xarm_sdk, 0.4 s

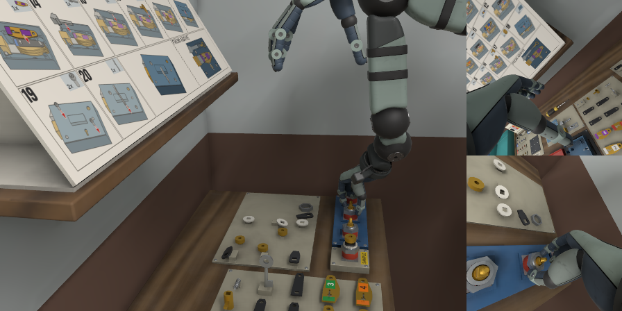R 379 -351 842, -1 0 -100, 52 -85 0, 17, tips 13 19 104, 13 62 105, 6 37 62, -9 34 55. L 487 21 1233, 0 0 -100, -100 0 0, 81, tips 13 10 103, 18 -89 104, 3 -89 105, -11 -90 102. Base. Camera 536 585 1320, 10 -93 -34, -99 -9 -6
right.set_servo_cartesian([378.7, -350.5, 842.4, -179.9, 0.3, 31.5])
right.set_gripper_position(182)
right.move_thumb(13.3, 19.3, 104.1)
right.move_index(12.9, 61.7, 105.1)
right.move_middle(5.7, 36.7, 61.9)
right.move_ring(-8.7, 33.6, 54.9)
left.set_servo_cartesian([486.6, 20.8, 1233.4, 179.9, 0.1, -90.0])
left.set_gripper_position(850)
left.move_thumb(12.6, 10.3, 103.3)
left.move_index(17.7, -89.0, 104.3)
left.move_middle(3.3, -89.5, 105.3)
left.move_ring(-10.6, -90.1, 102.1)
base.move(0.0, 0.0, 0.0)

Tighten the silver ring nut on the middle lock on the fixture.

right.set_servo_cartesian([380.3, -350.3, 842.2, -180.0, 0.1, 32.8])
right.set_gripper_position(215)
right.move_thumb(12.3, 16.3, 104.1)
right.move_index(12.0, 62.7, 105.1)
right.move_middle(5.7, 36.7, 62.5)
right.move_ring(-8.6, 34.2, 55.7)
left.set_servo_cartesian([487.3, 21.0, 1233.0, 179.8, 0.1, -90.0])
base.move(0.2, -0.2, 0.0)
